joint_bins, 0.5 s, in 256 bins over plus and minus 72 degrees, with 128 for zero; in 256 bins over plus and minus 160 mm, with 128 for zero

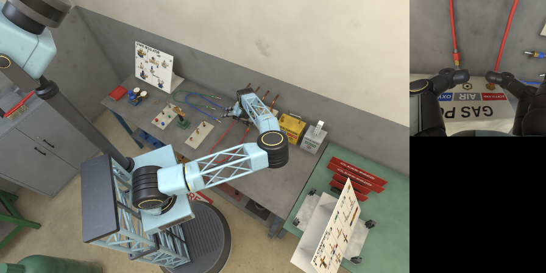R joints 9 88 70 95 -85 63 -46, 619 425 93, -6 13 -99, -64 76 14, 26, tips 0 -26 158, 30 124 157, 0 24 160, -30 125 157. Torso joints 681. Base. Camera 278 -404 1344, 6 55 -84, 94 -32 -15

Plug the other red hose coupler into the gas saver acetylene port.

137 131 127 127 134 127 112 44 128 128 128 128 128 128 128 128 128 128 128 128 124 128 128 128
